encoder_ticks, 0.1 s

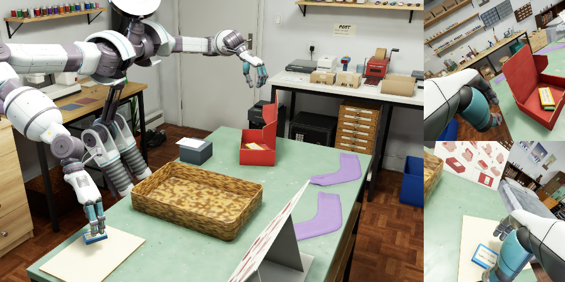R joints 83 117 -96 107 55 -28 58, 349 -824 73, 1 -1 -100, 77 -64 2, 84, tips 21 6 153, 30 110 155, 6 110 155. L joints 83 65 -55 131 56 -69 51, 636 200 276, 15 -13 -98, -96 24 -18, 20, tips 21 -38 153, 30 -78 154, 6 -79 154. Torso joints 498. Base. Camera 1056 -1731 843, -29 87 -41, 95 32 0
2995,3381,956,3270,2676,1726,2707,84,21,6,153,30,110,155,6,110,155,2992,2793,1428,3534,2689,1262,2623,20,21,-38,153,30,-78,154,6,-79,154,498,0,0,2048

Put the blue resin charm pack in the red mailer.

3001,3371,939,3261,2656,1734,2722,82,21,8,153,30,109,155,6,110,155,2993,2791,1427,3534,2688,1261,2624,21,21,-37,153,30,-78,154,5,-78,154,498,0,0,2048
